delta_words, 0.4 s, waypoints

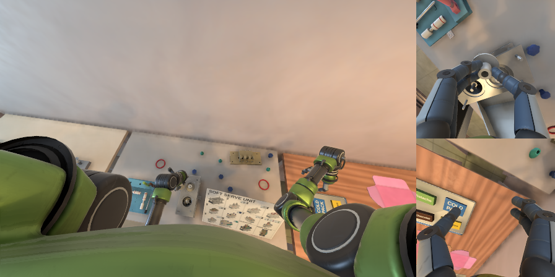R 603 825 200, 0 100 0, -35 0 94, 90, tips 0 -55 146, 12 53 147, -12 53 147. L -170 872 192, -13 99 -4, 69 12 71, 15, tips 0 17 145, 12 -13 146, -12 -15 146. Base. Camera 1022, 0 86 51, 100 0 0

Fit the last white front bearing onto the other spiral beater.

R right 0 tipaway 0t500500500i500500501m500500501 L right 41 down 11 near 88 tipaway 1 cw 13 tipright 7 close 13t500491496i500507497m500509496 B500500500
